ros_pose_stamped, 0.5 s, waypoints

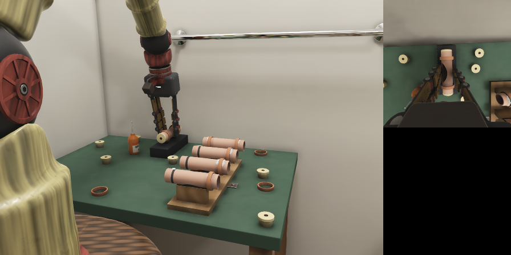R 758 -141 68, 19 -8 -98, -39 -92 0, 32. Camera -233 -183 336, 97 -3 -26, -4 -100 -2
pose: {position: {x: 0.7580, y: -0.1411, z: 0.0679}, orientation: {x: 0.975, y: -0.196, z: 0.102, w: 0.022}}
gripper: {position: 0.0324}

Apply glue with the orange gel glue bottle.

pose: {position: {x: 0.7580, y: -0.1411, z: 0.0679}, orientation: {x: 0.975, y: -0.197, z: 0.100, w: 0.021}}
gripper: {position: 0.0516}
